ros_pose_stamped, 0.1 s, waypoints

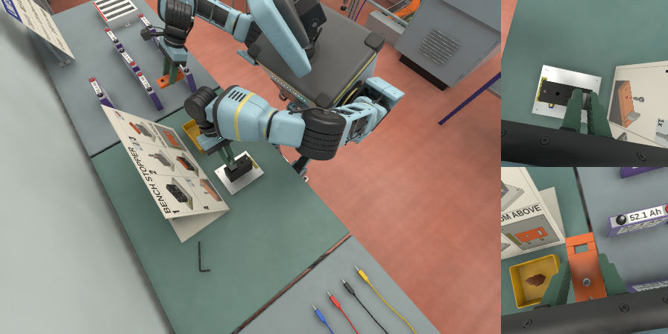R 450 -330 194, 46 -7 -88, -16 -99 0, 39. L 500 51 141, 5 45 -89, 99 -13 -2, 10. Base. Camera 671 345 810, -28 -31 -91, -73 68 -1
right_pose: {position: {x: 0.4496, y: -0.3297, z: 0.1938}, orientation: {x: 0.968, y: -0.078, z: 0.240, w: 0.018}}
right_gripper: {position: 0.0389}
left_pose: {position: {x: 0.5001, y: 0.0506, z: 0.1413}, orientation: {x: -0.732, y: -0.640, z: -0.170, w: 0.159}}
left_gripper: {position: 0.0095}
base: {forward: 0.0000, left: 0.0000, turn_left: 0.000}

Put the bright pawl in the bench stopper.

right_pose: {position: {x: 0.4494, y: -0.3296, z: 0.1935}, orientation: {x: 0.967, y: -0.078, z: 0.241, w: 0.019}}
right_gripper: {position: 0.0000}
left_pose: {position: {x: 0.5005, y: 0.0484, z: 0.1415}, orientation: {x: -0.728, y: -0.644, z: -0.174, w: 0.158}}
left_gripper: {position: 0.0000}
base: {forward: -0.0002, left: 0.0000, turn_left: 0.000}
